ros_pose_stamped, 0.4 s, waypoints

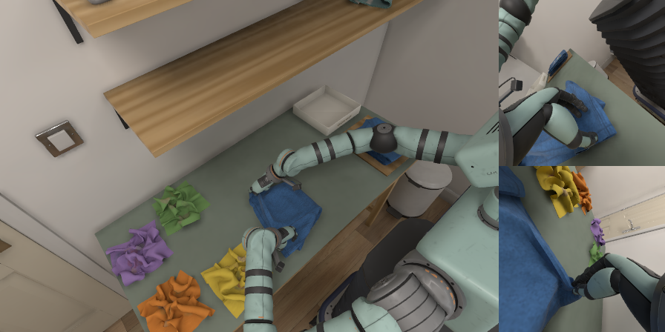R 595 174 838, 37 -4 -93, 18 98 3, 0, tips 11 36 105, 18 41 105, 3 40 106. L 386 220 817, 0 -7 -100, -9 99 -7, 37, tips 11 -14 104, 19 -64 106, 3 -64 105. Base. Camera 127 509 1720, 52 -35 -78, -63 -78 -7
right_pose: {position: {x: 0.5951, y: 0.1739, z: 0.8381}, orientation: {x: 0.091, y: 0.977, z: 0.000, w: 0.191}}
right_gripper: {position: 0.0000}
right_thumb: {thumb_x: 0.0113, thumb_y: 0.0360, thumb_z: 0.1045}
right_index: {index_x: 0.0184, index_y: 0.0407, index_z: 0.1051}
right_middle: {middle_x: 0.0034, middle_y: 0.0403, middle_z: 0.1062}
left_pose: {position: {x: 0.3860, y: 0.2202, z: 0.8175}, orientation: {x: 0.044, y: -0.999, z: 0.033, w: 0.000}}
left_gripper: {position: 0.0368}
left_thumb: {thumb_x: 0.0111, thumb_y: -0.0143, thumb_z: 0.1040}
left_index: {index_x: 0.0192, index_y: -0.0636, index_z: 0.1058}
left_middle: {middle_x: 0.0028, middle_y: -0.0638, middle_z: 0.1048}
base: {forward: 0.0000, left: 0.0000, turn_left: 0.000}

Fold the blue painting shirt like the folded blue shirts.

right_pose: {position: {x: 0.5951, y: 0.1738, z: 0.8379}, orientation: {x: 0.091, y: 0.977, z: -0.001, w: 0.191}}
right_thumb: {thumb_x: 0.0175, thumb_y: 0.0714, thumb_z: 0.0824}
right_index: {index_x: 0.0143, index_y: 0.0168, index_z: 0.0909}
right_middle: {middle_x: 0.0050, middle_y: 0.0264, middle_z: 0.0975}
left_pose: {position: {x: 0.3854, y: 0.2217, z: 0.8047}, orientation: {x: 0.041, y: -0.999, z: 0.034, w: 0.001}}
left_gripper: {position: 0.0359}
left_thumb: {thumb_x: 0.0114, thumb_y: -0.0145, thumb_z: 0.1041}
left_index: {index_x: 0.0184, index_y: -0.0638, index_z: 0.1055}
left_middle: {middle_x: 0.0028, middle_y: -0.0641, middle_z: 0.1048}
base: {forward: 0.0001, left: 0.0000, turn_left: 0.000}
